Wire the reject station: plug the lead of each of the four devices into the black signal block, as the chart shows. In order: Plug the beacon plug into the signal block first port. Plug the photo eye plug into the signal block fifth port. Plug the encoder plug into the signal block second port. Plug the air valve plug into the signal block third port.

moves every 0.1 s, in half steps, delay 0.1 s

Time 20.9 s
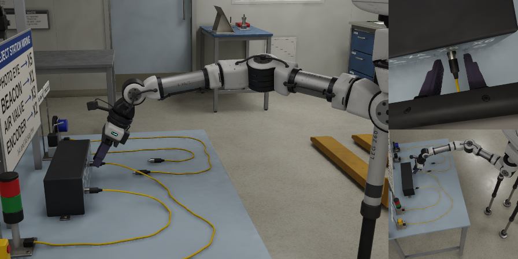C517 R428628562450586493486500599034e547565572

R502498502
R510490503
R521478503
R541470509498500502500
R560466512499500506500
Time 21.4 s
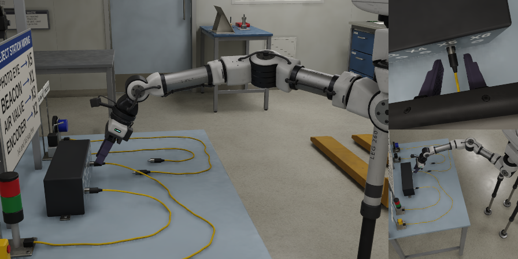C517 R431624563450586493486500599034e549563574

R577480518498500512500
R587496521496498519500
R590508524495498525500
R588514525495498527500
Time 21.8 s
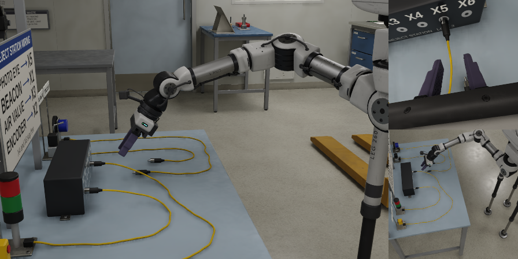C517 R450621568438578491485500599034e572551592

R585518521495498525500e597486548
R581516519495498523500e595510546
R569512517496498519500e584522539
R554510513498498512500e564522528
